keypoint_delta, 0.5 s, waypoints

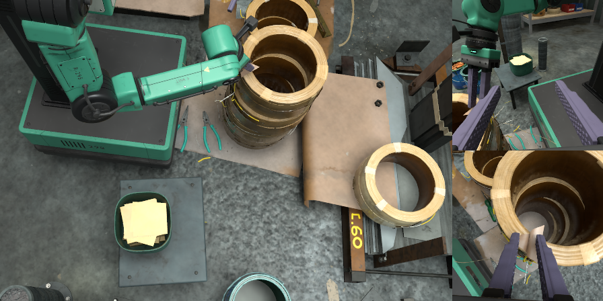R 134 1004 609, 37 87 32, 66 0 -75, 24. L 43 899 726, -38 31 -87, -92 -2 39, 80. Camera 1432, 8 94 34, 100 -8 0

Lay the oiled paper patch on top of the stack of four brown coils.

R498471495500499500500499500 L500500500499500499499500499
